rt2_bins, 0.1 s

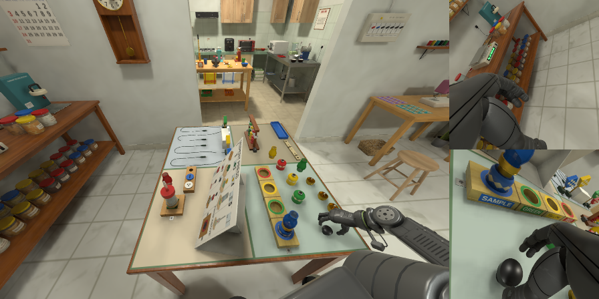R 226 -524 47, 0 0 -100, 87 49 0, 52, tips 13 7 104, 20 71 105, 5 72 105, -8 33 55, -18 32 50. L 364 480 318, 0 0 -100, -91 -41 0, 56, tips 13 -5 105, 20 -73 105, 5 -74 105, -8 -34 55, -18 -33 50. Base. Camera 130 -29 685, 72 -27 -64, -35 -94 0

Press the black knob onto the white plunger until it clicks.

0 128 128 125 128 128 128 91 128 128 128 128 128 128 128 128 128 128 128 128 128 128 128 128 128 128 128 128 128 77 128 128 128 128 128 128 128 128 128 128 128 128 128 128 128 128 128 128
